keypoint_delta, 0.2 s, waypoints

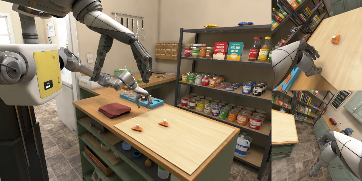R -38 79 394, 0 100 0, 100 0 -2, 104, tips 9 -10 133, 25 112 135, 7 113 135, -11 113 131. L 53 421 1039, 2 100 3, -98 2 -17, 38, tips 14 -23 134, 26 -78 135, 7 -77 136, -11 -44 71. Base. Camera 515, 0 28 96, 100 0 0

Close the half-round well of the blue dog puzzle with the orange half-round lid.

R500500500500500500500500500 L489500446494500497502501498t500500500i500500500m500500500r500500500
